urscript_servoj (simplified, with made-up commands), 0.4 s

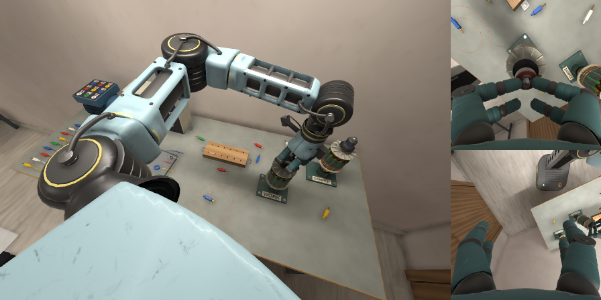R joints 24 145 4 91 -33 115 94, 271 -389 589, 0 0 -100, 0 100 0, 112, tips 19 -66 131, 19 66 131, -19 66 131, -19 -66 131. L joints 96 31 -96 105 -87 86 58, 431 71 221, 1 1 -100, 96 -27 1, 11, tips 19 15 109, 19 -13 107, -19 -15 109, -19 15 109. Torso joints 774. Base. Head 42 54. Camera 104 48 645, 44 39 -81, 67 -74 0
right: servoj([0.4123, 2.5271, 0.0710, 1.5884, -0.5811, 2.0088, 1.6454])
right: rq_move(0)
right: set_thumb([0.019, -0.066, 0.131])
right: set_index([0.019, 0.066, 0.131])
right: set_middle([-0.019, 0.066, 0.131])
right: set_ring([-0.019, -0.066, 0.131])
left: servoj([1.6690, 0.5430, -1.6819, 1.8404, -1.5157, 1.4938, 1.0172])
left: rq_move(230)
left: set_thumb([0.019, 0.015, 0.109])
left: set_index([0.019, -0.013, 0.107])
left: set_middle([-0.019, -0.015, 0.109])
left: set_ring([-0.019, 0.015, 0.109])
set_torso([0.774])
set_base([0.000, 0.000, 0.0000])
set_head([0.7354, 0.9427])

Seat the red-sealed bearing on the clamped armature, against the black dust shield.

right: servoj([0.4013, 2.5297, 0.0752, 1.5791, -0.5800, 2.0093, 1.6433])
left: servoj([1.6441, 0.5439, -1.6960, 1.8316, -1.5309, 1.4683, 1.0072])
left: rq_move(211)
left: set_thumb([0.019, 0.016, 0.111])
left: set_index([0.019, -0.019, 0.114])
left: set_middle([-0.019, -0.015, 0.110])
set_torso([0.773])
set_base([0.000, 0.000, -0.0001])
set_head([0.7328, 0.9419])
